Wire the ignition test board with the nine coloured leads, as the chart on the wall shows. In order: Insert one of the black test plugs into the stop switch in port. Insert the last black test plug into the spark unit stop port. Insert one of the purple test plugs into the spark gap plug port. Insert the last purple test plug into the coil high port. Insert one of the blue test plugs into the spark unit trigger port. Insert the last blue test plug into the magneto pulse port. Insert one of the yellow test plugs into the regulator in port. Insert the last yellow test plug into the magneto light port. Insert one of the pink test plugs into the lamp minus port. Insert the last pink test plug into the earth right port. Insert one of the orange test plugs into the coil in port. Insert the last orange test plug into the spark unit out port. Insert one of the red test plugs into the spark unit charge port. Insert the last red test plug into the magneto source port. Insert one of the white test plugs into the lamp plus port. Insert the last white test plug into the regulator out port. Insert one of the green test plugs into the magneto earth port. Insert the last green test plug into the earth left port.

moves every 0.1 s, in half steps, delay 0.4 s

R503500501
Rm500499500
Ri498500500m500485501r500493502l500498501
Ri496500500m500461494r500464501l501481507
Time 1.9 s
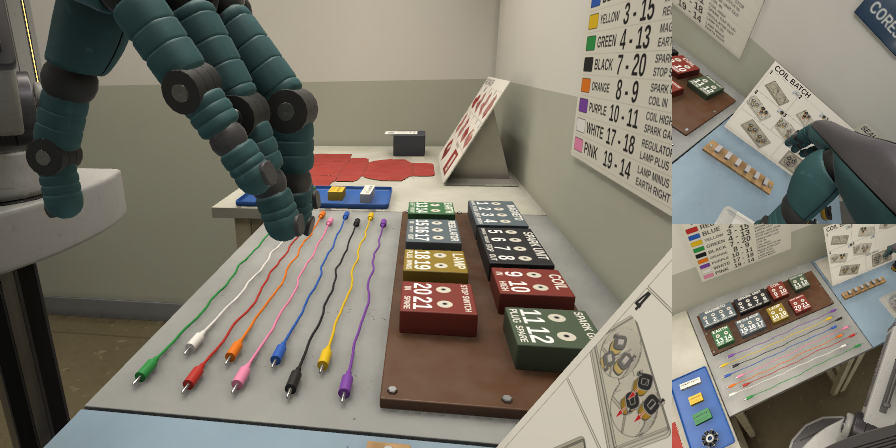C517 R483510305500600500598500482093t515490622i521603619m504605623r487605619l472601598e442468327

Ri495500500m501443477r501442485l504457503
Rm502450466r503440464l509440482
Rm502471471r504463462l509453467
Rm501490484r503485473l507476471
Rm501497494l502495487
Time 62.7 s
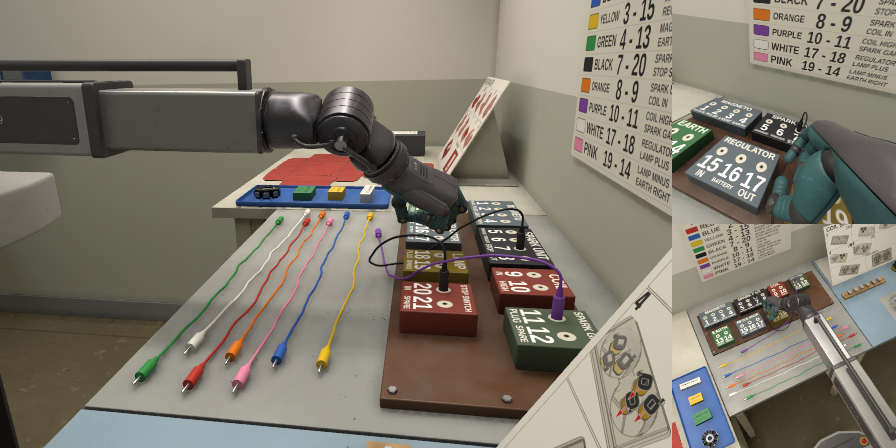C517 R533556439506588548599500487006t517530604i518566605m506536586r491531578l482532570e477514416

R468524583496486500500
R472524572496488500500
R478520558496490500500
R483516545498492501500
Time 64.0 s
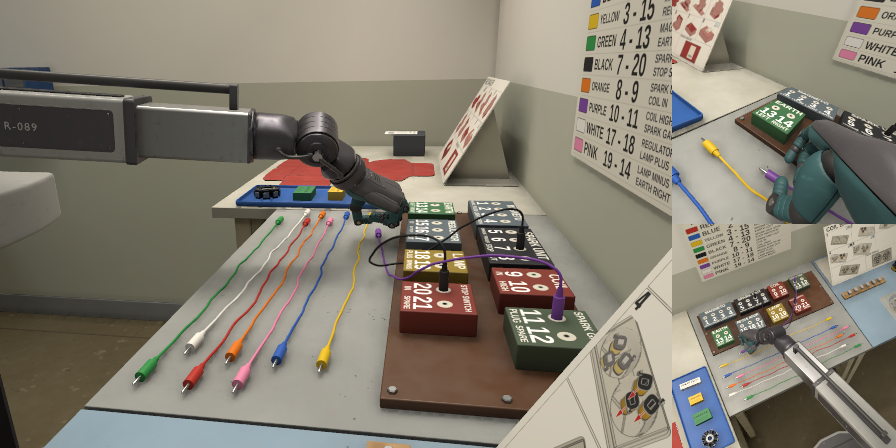C517 R517569477497592540600499509006t517530604i518566605m506536586r491531578l482532570e466523448

R501518497
Rt500502500i500498500
Rt500505500i501495499
hold
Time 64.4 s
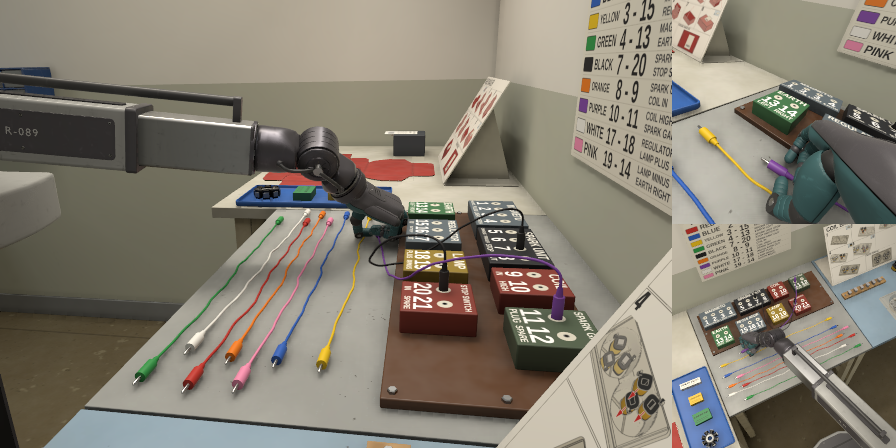C517 R518576477497592538600499509006t517530604i518566605m506536586r491531578l482532570e467528449

Ri501495499
Ri500495499
hold
Ri499500500
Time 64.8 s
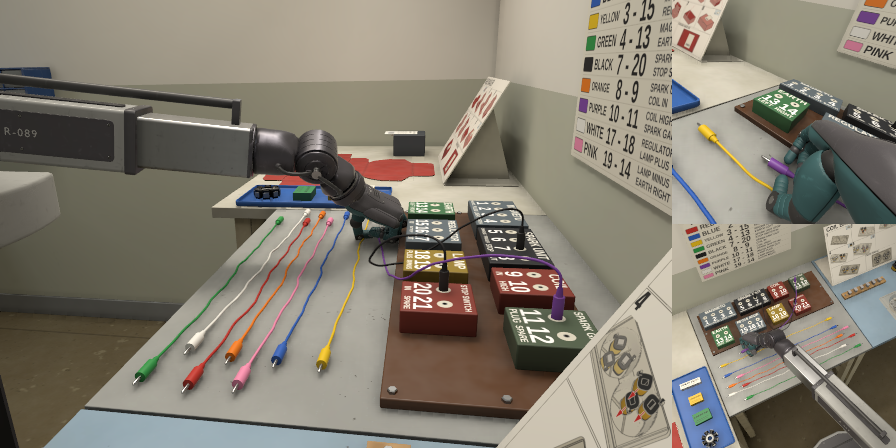C517 R517576477498592538600498509004t518531604i518564605m506536586r491531578l482532570e466529449

Rt500502499i501497498r500500499l501500500
Rt500505498i501493497m501499497r501499496l501499497
Rt500507497i502491495m501498496l502499496
Rt500507497m501498496r500499496
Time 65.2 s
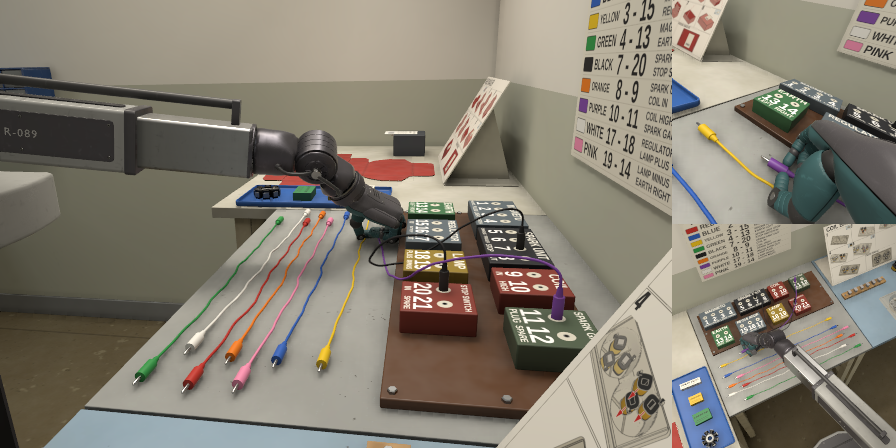C517 R517576477498593538600498509000t518535603i519559604m506536586r491531578l482532570e466529449

R502500499m500498496r500499496l502500496
R502492499i501492496m500499496r500499496l501499496
R502482499t500507497m500499496r500499496l501499496
R502476499t500505498i501494497m500499496r500499496l501499496
